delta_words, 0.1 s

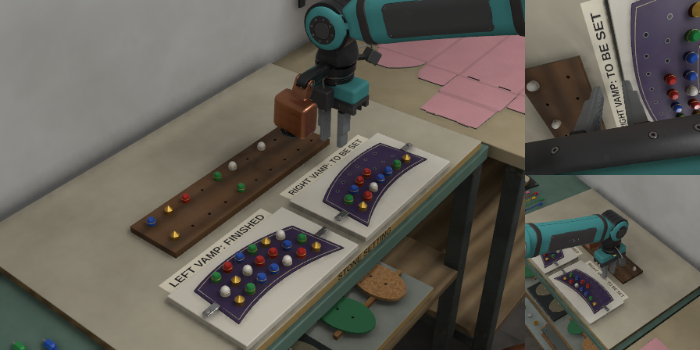R 107 772 1181, 0 100 0, 77 -1 -64, 26. Camera 1648, -2 59 81, 100 3 0

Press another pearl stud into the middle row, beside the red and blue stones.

R left 44 down 2 away 52 tipaway 0
